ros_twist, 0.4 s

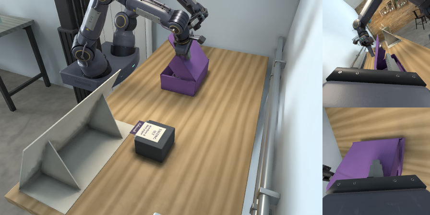R 563 -82 952, 8 50 -86, -1 -87 -50, 0. L 493 109 1016, -1 -100 0, -77 1 -63, 55. Base. Camera 853 -1066 1459, -31 72 -62, 92 40 0

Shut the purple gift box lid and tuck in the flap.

right_twist: {linear: {x: 0.000, y: 0.000, z: 0.000}, angular: {x: 0.00, y: 0.00, z: 0.00}}
right_gripper: {position: 0.000}
left_twist: {linear: {x: -0.018, y: -0.007, z: -0.004}, angular: {x: 0.01, y: -0.03, z: 0.03}}
left_gripper: {position: 0.015}
cmd_vel: {linear: {x: 0.000, y: 0.000}, angular: {z: 0.000}}
